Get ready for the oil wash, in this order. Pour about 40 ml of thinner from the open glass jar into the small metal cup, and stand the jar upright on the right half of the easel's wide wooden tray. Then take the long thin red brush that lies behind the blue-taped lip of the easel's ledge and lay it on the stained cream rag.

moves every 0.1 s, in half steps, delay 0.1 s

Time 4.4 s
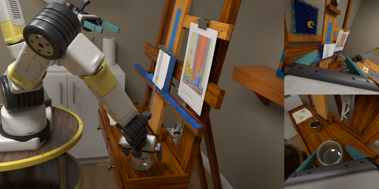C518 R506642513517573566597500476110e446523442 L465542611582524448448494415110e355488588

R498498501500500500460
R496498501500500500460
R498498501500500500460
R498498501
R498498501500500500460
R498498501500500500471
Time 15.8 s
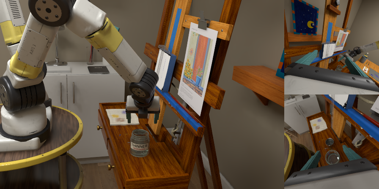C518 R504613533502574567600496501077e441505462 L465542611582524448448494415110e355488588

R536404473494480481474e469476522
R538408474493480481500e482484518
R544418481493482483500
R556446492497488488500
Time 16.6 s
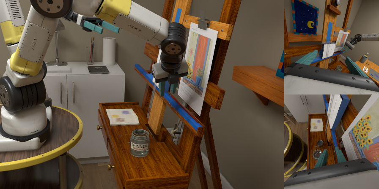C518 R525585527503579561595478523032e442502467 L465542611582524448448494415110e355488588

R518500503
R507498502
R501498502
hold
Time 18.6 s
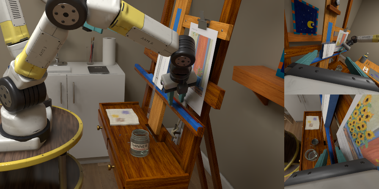C518 R533593529504579561594477523031e450508465 L465542611582524448448494415110e355488588

hold
hold
hold
hold
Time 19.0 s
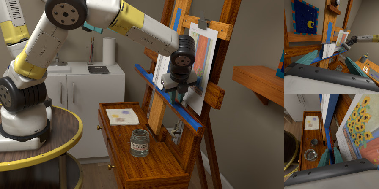C518 R533593529505579562594476523019e450508465 L465542611582524448448494415110e355488588

R494504500
hold
hold
hold
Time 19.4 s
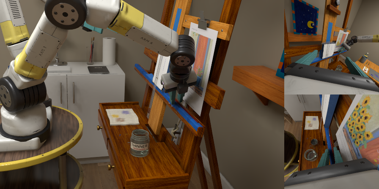C518 R533593529506579562594475523019e450508465 L465542611582524448448494415110e355488588

hold
hold
hold
hold
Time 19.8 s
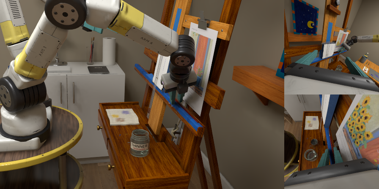C518 R533593529506579562594475523019e450508465 L465542611582524448448494415110e355488588

hold
hold
hold
hold
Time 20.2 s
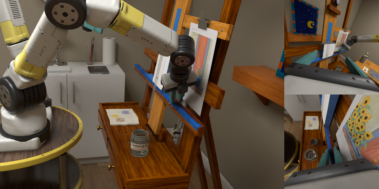C518 R533593529506579562594475523019e450508465 L465542611582524448448494415110e355488588

hold
hold
hold
hold
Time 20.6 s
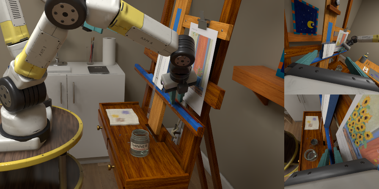C518 R533593529506579562594475523019e450508465 L465542611582524448448494415110e355488588

hold
hold
hold
hold
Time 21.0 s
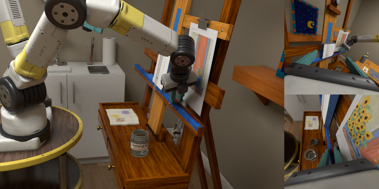C518 R533593529506579562594475523019e450508465 L465542611582524448448494415110e355488588

hold
hold
hold
hold
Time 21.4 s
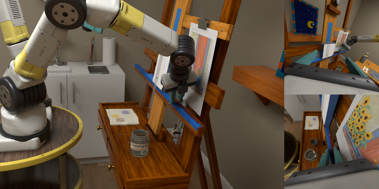C518 R533593529506579562594475523019e450508465 L465542611582524448448494415110e355488588

hold
hold
hold
hold
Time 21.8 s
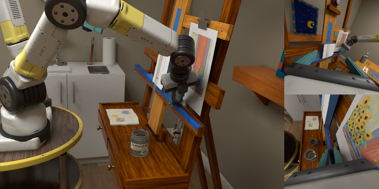C518 R533593529506579562594475523019e450508465 L465542611582524448448494415110e355488588

hold
hold
hold
hold
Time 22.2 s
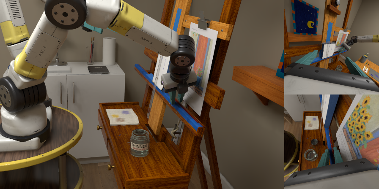C518 R533593529506579562594475523019e450508465 L465542611582524448448494415110e355488588

hold
hold
hold
hold
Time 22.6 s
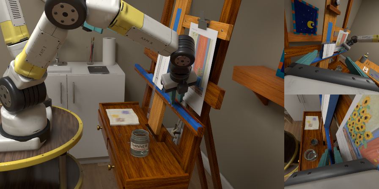C518 R533593529506579562594475523019e450508465 L465542611582524448448494415110e355488588

hold
hold
hold
hold
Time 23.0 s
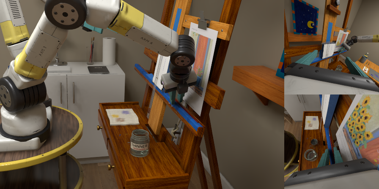C518 R533593529506579562594475523019e450508465 L465542611582524448448494415110e355488588

hold
hold
hold
hold
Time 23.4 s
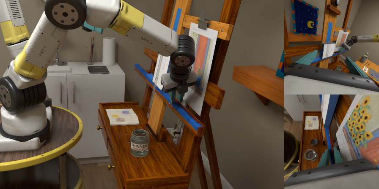C518 R533593529506579562594475523019e450508465 L465542611582524448448494415110e355488588

hold
hold
hold
hold
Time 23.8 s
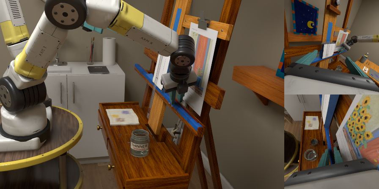C518 R533593529506579562594475523019e450508465 L465542611582524448448494415110e355488588

hold
hold
hold
hold
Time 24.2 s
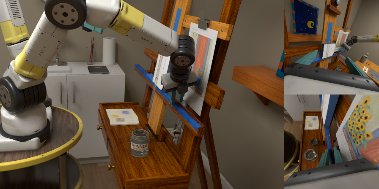C518 R533593529506579562594475523019e450508465 L465542611582524448448494415110e355488588

hold
hold
hold
hold
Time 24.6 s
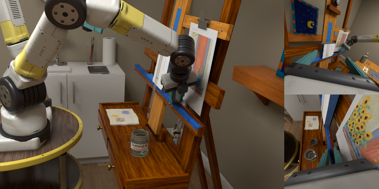C518 R533593529506579562594475523019e450508465 L465542611582524448448494415110e355488588

hold
hold
hold
hold
